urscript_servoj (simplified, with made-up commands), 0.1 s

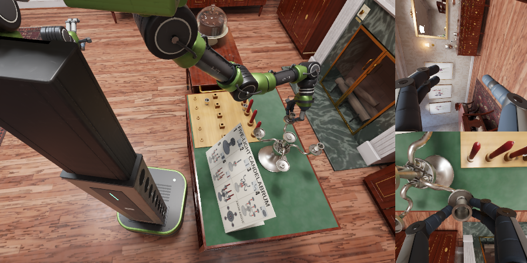R joints 60 37 51 -40 -97 -81, 309 -758 1017, -3 1 -100, 95 32 -2, 29, tips 0 -23 145, 12 23 146, -12 24 146. L joints 14 -19 140 0 -81 0, 502 325 1233, 95 24 -18, -17 -4 -98, 80, tips 0 49 146, 12 -48 147, -12 -48 147. Torso joints 824. Base. Camera -347 -345 1817, 53 5 -85, 12 -99 2
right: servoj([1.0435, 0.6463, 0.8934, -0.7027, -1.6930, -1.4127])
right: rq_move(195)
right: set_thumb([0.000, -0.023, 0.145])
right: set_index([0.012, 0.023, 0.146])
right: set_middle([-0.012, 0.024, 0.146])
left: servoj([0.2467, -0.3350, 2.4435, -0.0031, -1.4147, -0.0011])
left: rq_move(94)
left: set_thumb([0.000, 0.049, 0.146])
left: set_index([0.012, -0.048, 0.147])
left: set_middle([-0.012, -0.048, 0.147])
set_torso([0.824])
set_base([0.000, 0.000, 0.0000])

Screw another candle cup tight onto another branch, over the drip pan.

right: servoj([1.0421, 0.5357, 1.0836, -0.7041, -1.4877, -1.7787])
right: rq_move(201)
right: set_middle([-0.012, 0.023, 0.146])
left: rq_move(93)
left: set_index([0.012, -0.048, 0.146])
left: set_middle([-0.012, -0.048, 0.146])
set_base([0.000, 0.000, -0.0001])
